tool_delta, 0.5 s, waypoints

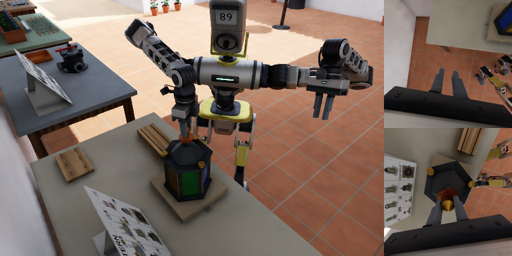R -29 552 693, 0 100 0, 38 0 92, 27. L 417 485 680, -9 92 -38, -55 27 79, 20. Base. Camera 873, -1 62 79, 100 1 0

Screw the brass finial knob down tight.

R500500500500500500511 L500500500 B500500500
